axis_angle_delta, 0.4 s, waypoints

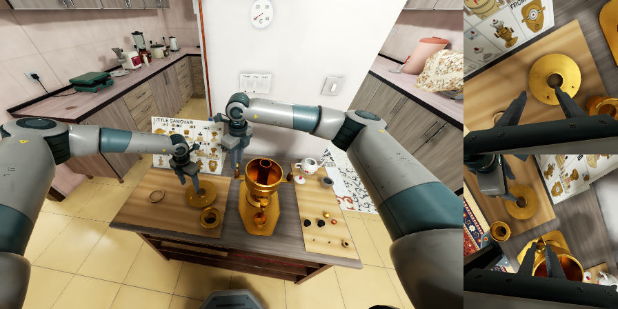R 594 -41 1033, 0 0 -100, 73 -68 0, 23. L 612 184 872, 0 0 -100, -51 -86 0, 74. Camera 140 -3 1516, 73 -3 -68, -4 -100 0

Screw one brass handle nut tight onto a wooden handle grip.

right position: -0.3 -0.3 -1.1; rotation: -0.42 0.74 -0.53 0.1; gripper: 0.0
left position: 0.0 0.0 0.0; rotation: 0.98 -0.11 0.13 0.1
